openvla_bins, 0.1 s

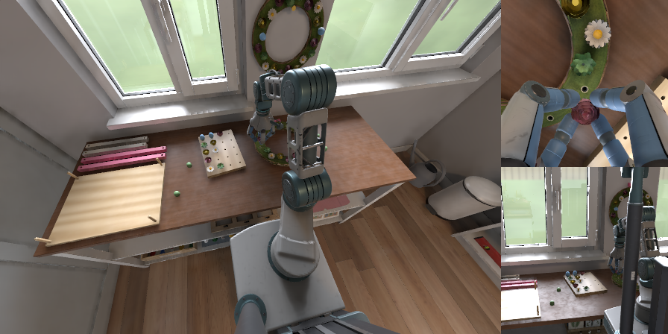R 52 -145 849, 0 57 82, -100 7 -5, 27, tips 0 -21 156, 22 0 156, 0 25 157, -24 0 157. Base. Camera 1489, 0 -57 -82

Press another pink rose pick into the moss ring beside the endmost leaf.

128 131 134 128 128 128 19 128 128 128 128 128 128 128 128 128 128 128 128 128 128 128
